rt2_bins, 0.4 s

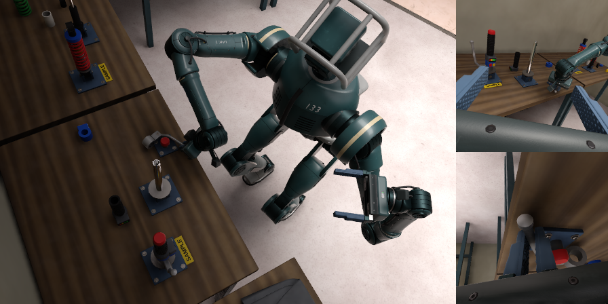R 436 -172 24, 16 -52 -84, 96 30 0, 10. L 289 301 303, 67 -74 -7, -74 -67 0, 110. Base. Camera 830 344 1227, -37 -30 -88, -76 64 10

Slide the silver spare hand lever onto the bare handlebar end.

0 126 127 162 128 128 128 254 128 128 128 128 128 128 0 128 128 128
